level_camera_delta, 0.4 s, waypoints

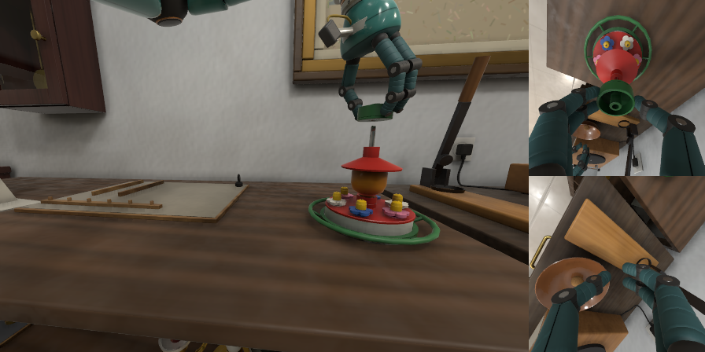R 520 -15 294, -13 92 38, -53 -39 75, 15, tips 0 -17 145, 12 16 147, -12 16 147. L 185 -63 314, 25 96 7, -30 1 95, 44, tips 0 30 145, 12 -30 146, -12 -31 146. Base. Head 31 10. Camera 144, 0 17 99, 100 0 0

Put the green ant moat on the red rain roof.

R500500500500500500499t500500500i500500500m500500500 L500511499499501500485t500486497i500511498m500511498 B500500500 E499500
